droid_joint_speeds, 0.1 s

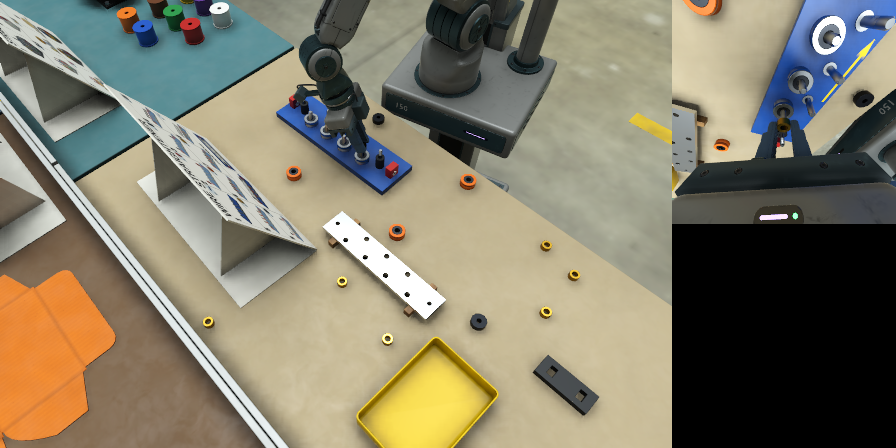R joints 15 17 -6 128 24 50 35, 394 -54 73, -9 34 -94, -96 -28 0, 18. Torso joints 505. Base. Camera 1035 323 883, -45 -32 -83, -53 85 -4

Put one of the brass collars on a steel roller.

[0.02, 0.05, 0.01, 0.04, 0.03, -0.08, -0.06, 1.00, 0.000, 0.000, 0.000, 0.00]
